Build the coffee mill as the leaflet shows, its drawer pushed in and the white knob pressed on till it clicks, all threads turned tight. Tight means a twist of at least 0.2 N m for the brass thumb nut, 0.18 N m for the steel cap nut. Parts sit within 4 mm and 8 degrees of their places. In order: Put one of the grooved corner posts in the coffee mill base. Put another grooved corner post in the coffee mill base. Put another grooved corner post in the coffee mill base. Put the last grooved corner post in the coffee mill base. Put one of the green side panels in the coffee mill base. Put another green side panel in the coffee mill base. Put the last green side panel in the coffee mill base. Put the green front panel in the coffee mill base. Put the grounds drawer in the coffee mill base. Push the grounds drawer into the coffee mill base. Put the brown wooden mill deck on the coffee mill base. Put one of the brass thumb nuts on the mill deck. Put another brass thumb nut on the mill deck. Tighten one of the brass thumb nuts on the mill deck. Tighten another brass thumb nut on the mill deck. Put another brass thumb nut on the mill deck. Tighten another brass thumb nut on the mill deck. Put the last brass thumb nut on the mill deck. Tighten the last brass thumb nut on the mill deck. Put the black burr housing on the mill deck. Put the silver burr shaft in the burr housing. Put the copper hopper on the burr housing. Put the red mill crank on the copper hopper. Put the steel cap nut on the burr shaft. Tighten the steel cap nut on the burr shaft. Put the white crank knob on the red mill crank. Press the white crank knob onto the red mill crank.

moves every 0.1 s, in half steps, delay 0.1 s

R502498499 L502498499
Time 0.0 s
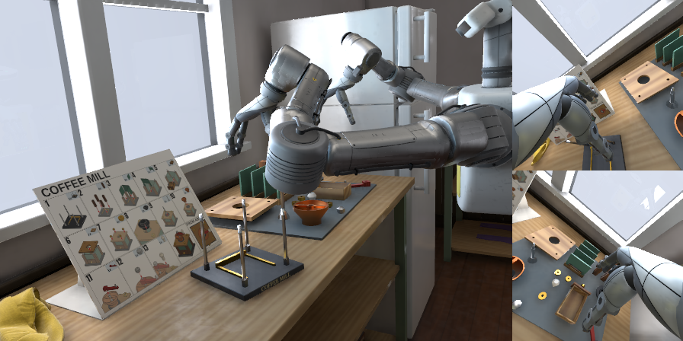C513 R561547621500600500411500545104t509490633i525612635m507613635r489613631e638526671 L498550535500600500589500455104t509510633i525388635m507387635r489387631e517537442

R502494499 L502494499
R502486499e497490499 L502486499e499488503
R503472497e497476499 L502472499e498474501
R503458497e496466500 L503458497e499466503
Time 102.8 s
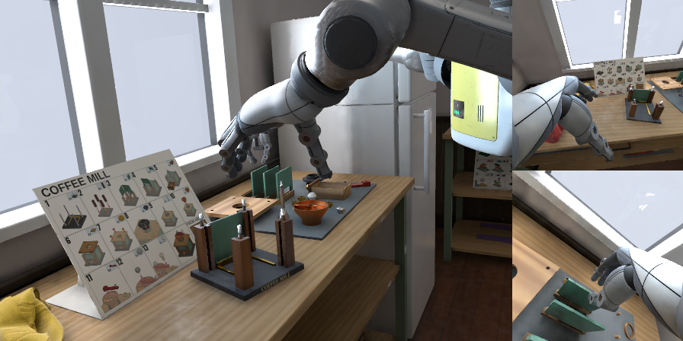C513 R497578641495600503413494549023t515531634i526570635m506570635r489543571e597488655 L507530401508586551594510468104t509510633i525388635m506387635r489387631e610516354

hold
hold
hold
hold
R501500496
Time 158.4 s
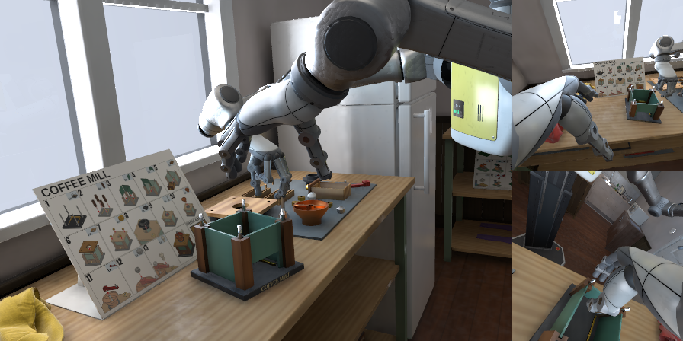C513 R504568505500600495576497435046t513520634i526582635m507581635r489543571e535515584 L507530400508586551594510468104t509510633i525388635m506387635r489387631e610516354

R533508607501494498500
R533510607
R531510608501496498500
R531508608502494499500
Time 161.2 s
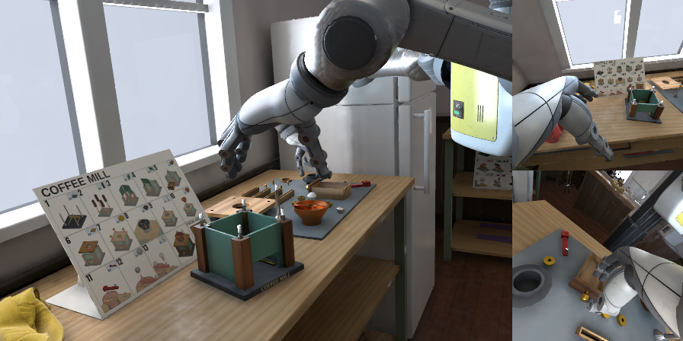C513 R542593640500600499587499451046t513520634i526582635m507581635r489543571e593507655 L507530401508586551594510468104t509510633i525388635m506387635r489387631e610517354

hold
R502506499
R501518498
R499532496
R499544496502498501500
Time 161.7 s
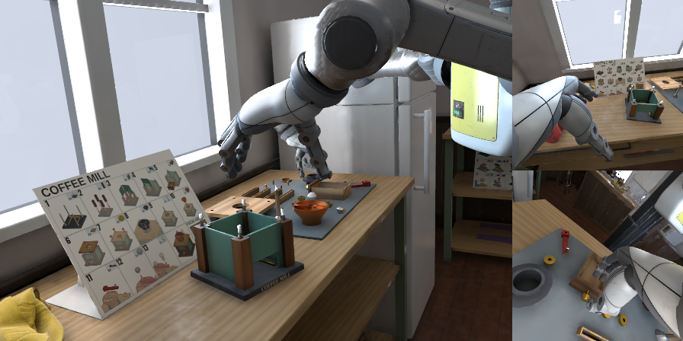C513 R542595640500600500587499451046t513520634i526582635m507581635r489543571e592508654 L507530401508586551594510468104t509510633i525388635m506387635r489387631e610517354

R501544498
R501536498
R500522500
R502508499
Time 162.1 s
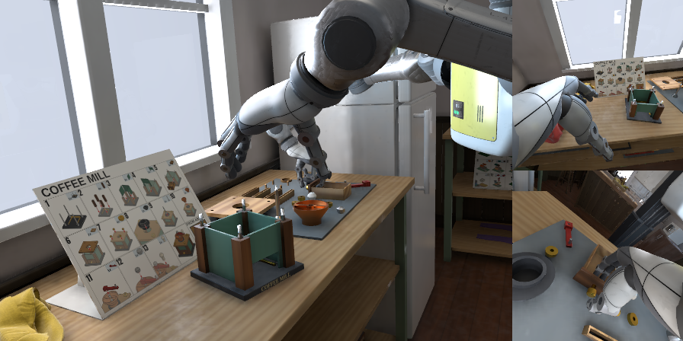C513 R542604639500600501588500452046t513520634i526582635m507581635r489543571e590513653 L507530401508586551594510468104t509510633i525388635m506387635r489387631e610517354

hold
hold
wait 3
R501500498
hold
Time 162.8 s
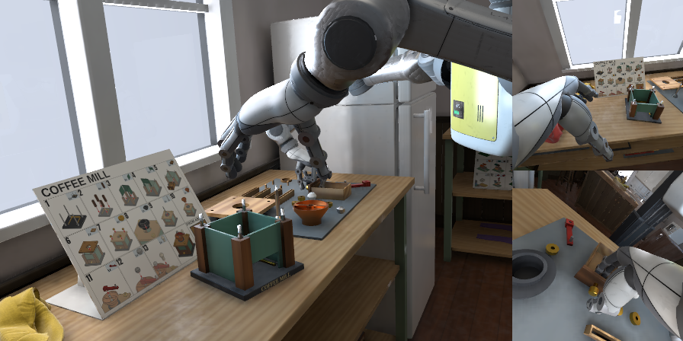C513 R542605639500600501588500452046t513520634i526582635m507581635r489543571e590514653 L507530401508586551594510468104t509510633i525388635m506387635r489387631e610517354

R501498498
hold
hold
Rt500503500i500498500m500498500
Rt501506500i500495500m500495500
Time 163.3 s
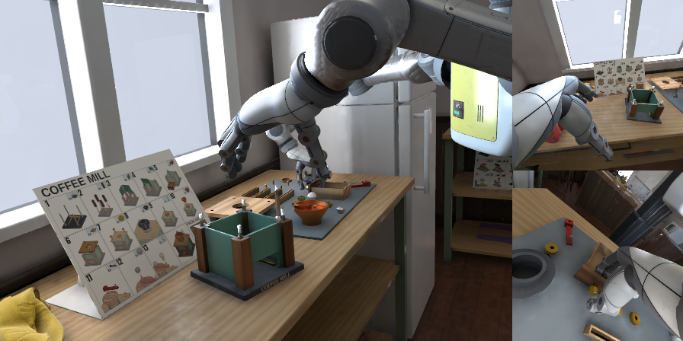C513 R542605639500600501588500452046t513520634i526582635m507581635r489543571e590514653 L507530401508586551594510468104t509510633i525388635m506387635r489387631e610517354

hold
Rt501505500i500495500m500495500
Rt501504500i500495500m500495500
Rt501504500i500495500m500495500
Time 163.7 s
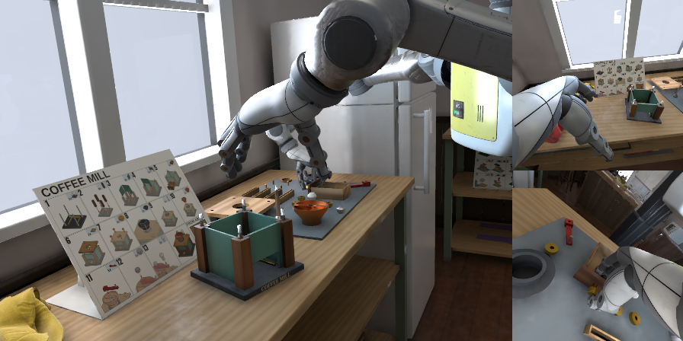C513 R542605639500600501588500452034t514526634i526576635m507576635r489543571e590514653 L507530401508586551594510468104t509510633i525388635m506387635r489387631e610517354

Rt500506499i499498500m500497499
Rt502520495i499492498m500492497r500501498
Rt503533489i498486496m499486494r500500497
Rt504535487i498484495m499485494r500500497
R502494499t504535486i498482494m499482493r500500497
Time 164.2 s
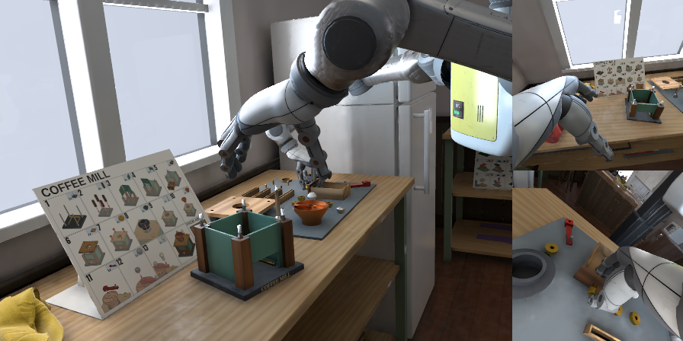C513 R542605639500600501588500452030t515528634i526574635m507574635r489544569e590514653 L507530401508586551594510468104t509510633i525388635m506387635r489387631e610517354

R501472498t504535487r500500497
R501448489500496500500t503534487r500500497
R498434461500484500500t503534487r500501497
R494430431500470500500t503535487r500501497
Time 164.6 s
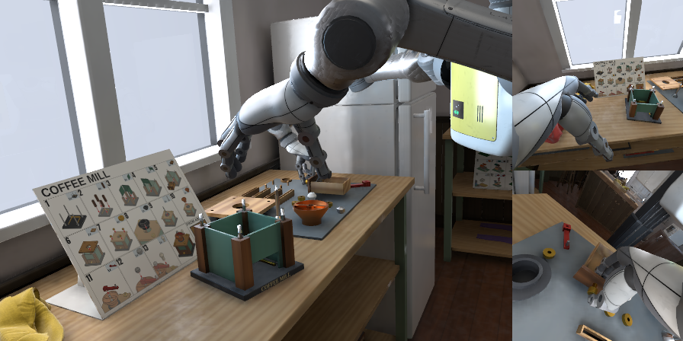C513 R541598637500600501589501454030t515528634i526574635m507574635r489544565e591511653 L507530401508586551594510468104t509510633i525388635m506387635r489387631e610517354

R492442409500460500500t503535487r500501497
R491458397499454498500t503535487
R491472391499452498500t503535487r500501498
R491476391499450498500t503535487
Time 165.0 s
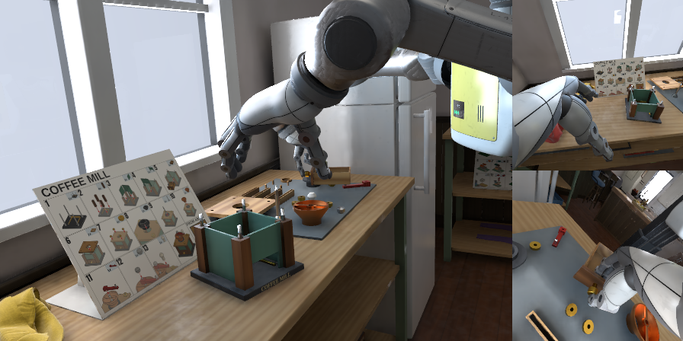C513 R539587617499600501599501484030t515528634i526574635m507574635r489545562e585507651 L507530401508586551594510468104t509510633i525388635m506387635r489387631e610517354

R491478391499450498500t503535487r500501499e427510453
R491478391499452498500t503535487e423506446
R493478390499452498500t503535487e419494437
R491480389500450500500t503535487e414478426
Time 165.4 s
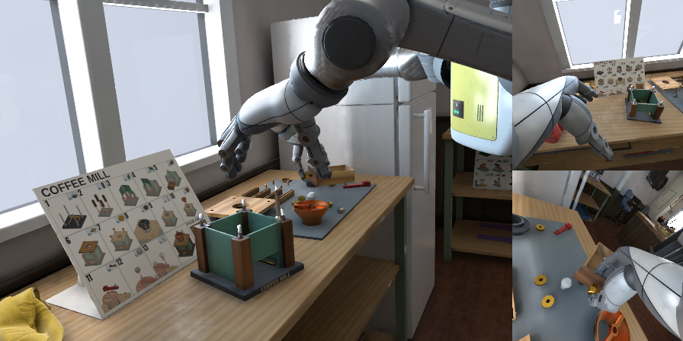C513 R537583593499600501598500520030t515528634i526574635m507574635r489546560e571508642 L507530401508586551594510468104t509510633i525388635m506387635r489387631e610516354

R491478389498450501500t503535487e410462412
R491478391498452499500t503535487e415462407
R492476392499452498500t503534487e422460397
R492478392500452500500t503535487e428456387
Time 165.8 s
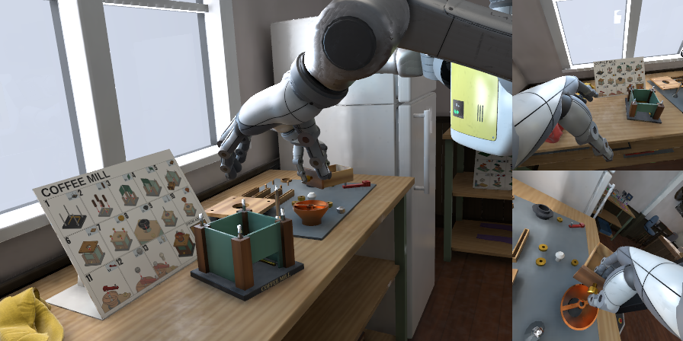C513 R535579569500600500584500555030t515528634i526574635m507574635r489546560e552502624 L507530400508586551594510468104t509510633i525388635m506387635r489387631e610516354

R492478392500452500500t503535487e437460382
R494478392498452501500t503535487e448458377
R492478392498450501500t503535487e458458375
R492478392500450500500t503535487e467468378
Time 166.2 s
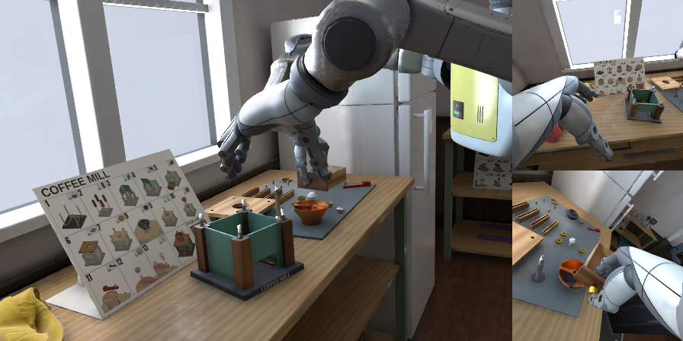C513 R533575545499600500558500581030t515528634i526574635m507574635r489546560e539492599 L507530400508586551594510468104t509510633i525388635m506387635r489387631e610517354

R492478392500452500500t503534487e478460371
R492478392498452501500t503534487e487466377
R492476392498450501500t503535487e496474385
R492478392498450501500t502535487e507464380
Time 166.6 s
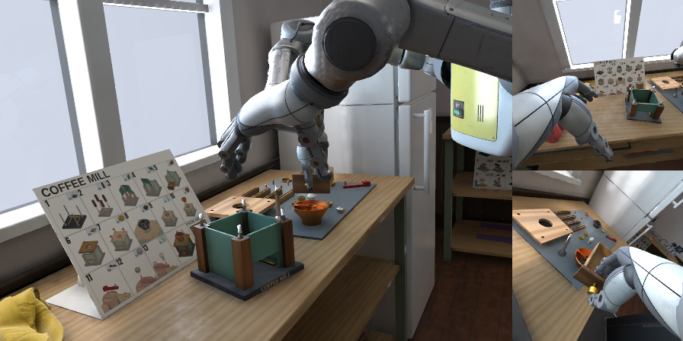C513 R530570521500600501525500597030t515528634i526574635m507574635r489546560e533484572 L507530400508586551594510468104t509510633i525388635m506387635r489387631e610516354

R492478394500452500500t502535487e514466384
R492476392498450501500t502535487e517478396
R492478392498450501500t502534487
R492480394498452501500t502534487
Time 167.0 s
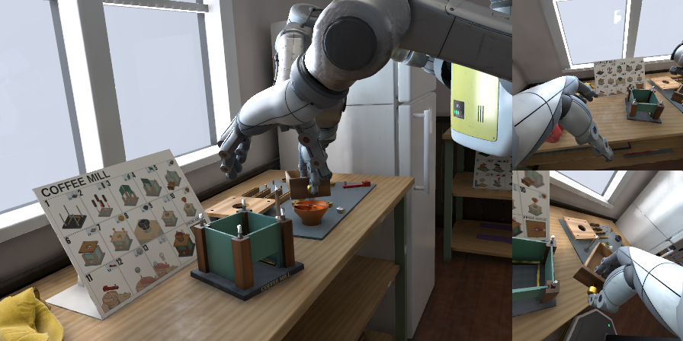C513 R528566497500600501487499599030t515528634i526574635m507574635r489546560e536477548 L507530400508586551594510468104t509510633i525388635m506387635r489387631e610516354

R492484392498450501500t502535487
R492488392498450501500t502535487
R491492391499450502500t502535487
R490502395497452503500t502534487
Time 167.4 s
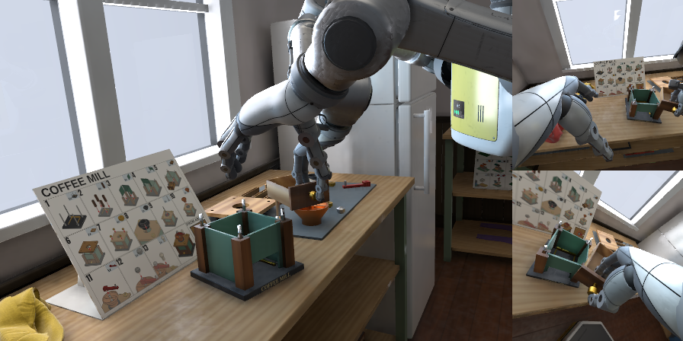C513 R526563474501600501452499588030t515528634i526574635m507574635r489546560e542476529 L507530400508586551594510468104t509510633i525388635m506387635r489387631e610516354

R494532415496460501500t502534487e516552444
R495564441498472501500t502535487e501590466
R497578472496484501500t502535487i498482495e494596485
R498578494t502535487e495580491
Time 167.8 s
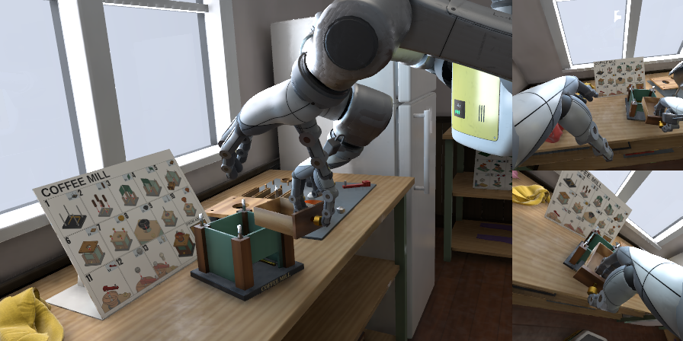C513 R524573457501600502431499572030t515528634i526574635m507574635r489546560e546486517 L507530400508586551594510468104t509510633i525388635m506387635r489387631e610516354

R501576504t502535487e499578496 Le494502502
R501574504499502502500t502534487e501580498
R503576503t502534487e505584497
R501572504t502534487e509572495
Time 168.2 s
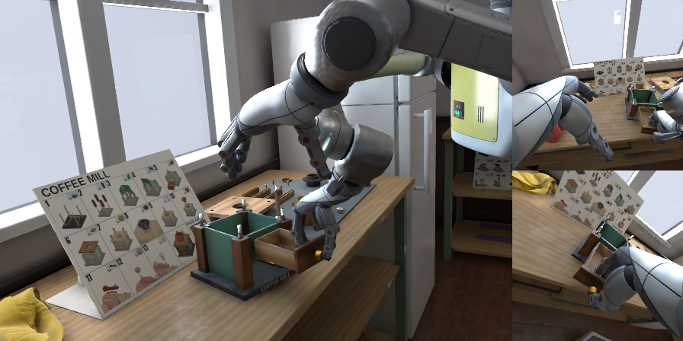C513 R524589456500600501430500572030t515528634i526574635m507574635r489546560e545503516 L507530400508586551594510468104t509510633i525388635m506387635r489387631e610516354

R503558503t502534487e510562497
R503542503t502534487e509554502
R503522503t502534487
Rt502534487
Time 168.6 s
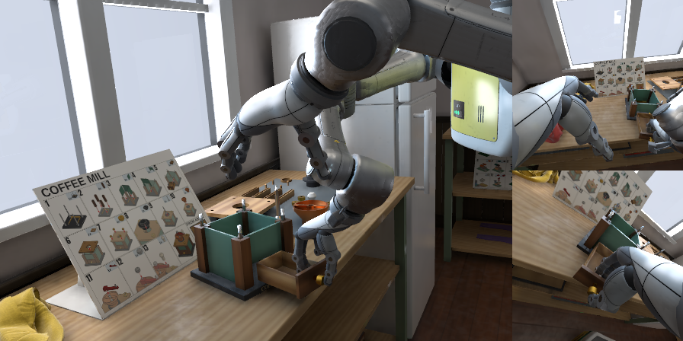C513 R524601456500600500431500572030t515528634i526574635m507574635r489546560e546516517 L507530400508586551594510468104t509510633i525388635m506387635r489387631e610516354

Rt502534487
Rt502534487
Rt502534487
Rt502534487
R501496504t502534487
Rt502534487
Rt502534487
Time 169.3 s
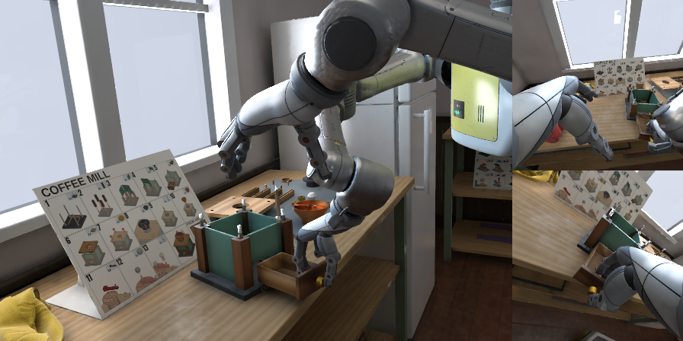C513 R524601456500600500431500572030t515528634i526574635m507574635r489546560e546517517 L507530400508586551594510468104t509510633i525388635m506387635r489387631e610516354

R503498503t502534487
Rt502534487
Rt501534487
R503500505t501534487
R505502511501498502500t501534487
R504504514t501534487
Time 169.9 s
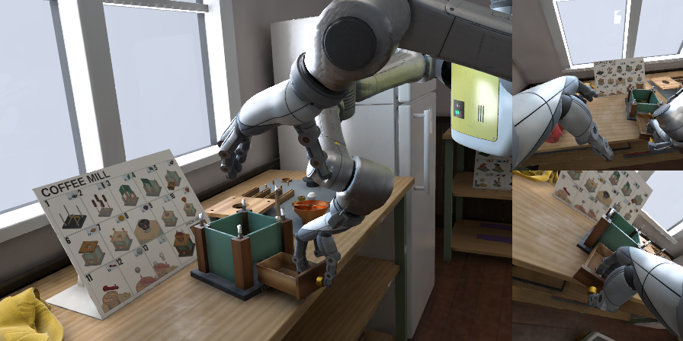C513 R524602457500600500431500572030t515528634i526574635m507574635r489546560e546517517 L507530400508586551594510468104t509510633i525388635m506387635r489387631e610516354

R501506510t501534487
R500504506t501534487
Rt501534487
Rt501534487
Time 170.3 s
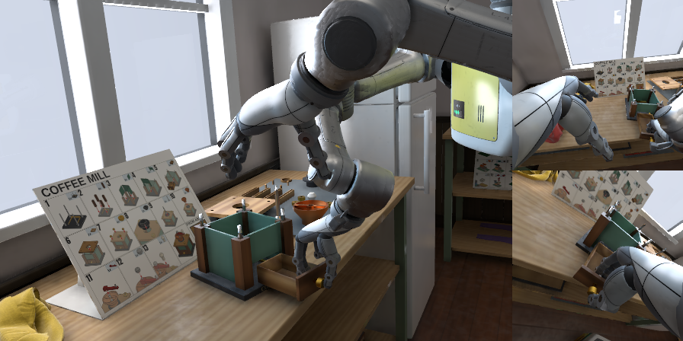C513 R524603458499600500430499571030t515528634i526574635m507574635r489546560e545518519 L507530400508586551594510468104t509510633i525388635m506387635r489387631e610516354

Rt501534487
Rt501534487
R499498504t501534487
R496498507t501534487
R494498510t501534487
R494496510t501534487
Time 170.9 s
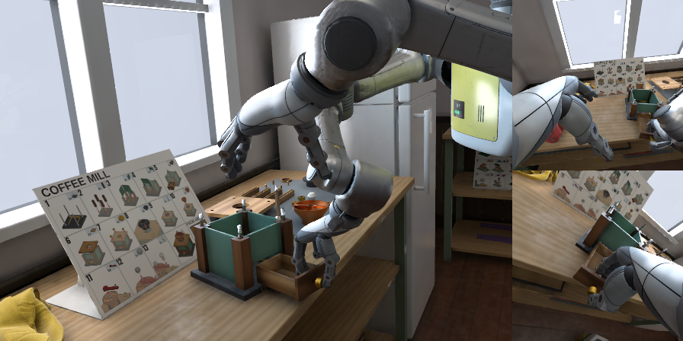C513 R523603459499600500430499571030t515528634i526574635m507574635r489546560e545518519 L507530400508586551594510468104t509510633i525388635m506387635r489387631e610516354

R494496510t501534487
R494498510t501534487
R495498512t501534487
R494498510t501534487
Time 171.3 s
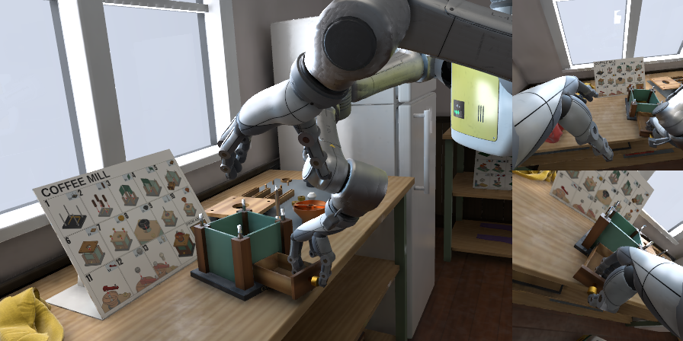C513 R522603461499600500430499571030t515528634i526574635m507574635r489546560e544517520 L507530400508586551594510468104t509510633i525388635m506387635r489387631e610516354

Rt501534487
Rt501534487
Rt501534487
Rt501534487
R499496504t501534487
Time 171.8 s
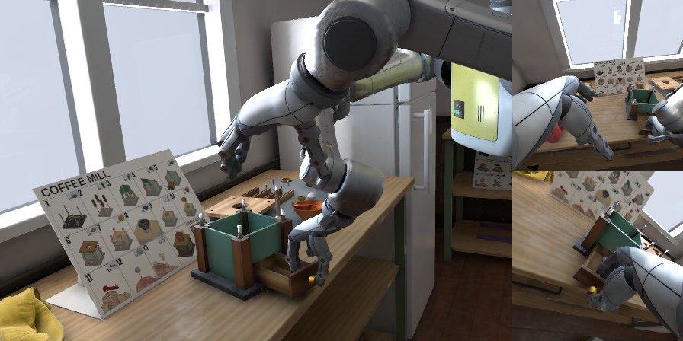C513 R521603462499600500430499571030t515528634i526574635m507574635r489546560e544517521 L507530400508586551594510468104t509510633i525388635m506387635r489387631e610516354

R495496512t501534487e498510507
R488498518t501534487e495516514
R482498524t501534487m500483493e493516521
R480498526t501534487e493512519
